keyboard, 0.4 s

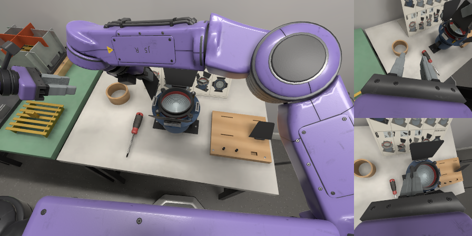R -90 375 376, 37 82 43, 93 -31 -20, 5. L -349 402 364, 57 65 51, 66 0 -75, 42. Base. Head 4 59. Camera 1415, 0 86 52, 100 0 0

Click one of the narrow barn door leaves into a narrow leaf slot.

R> a2 f14 q1 x5
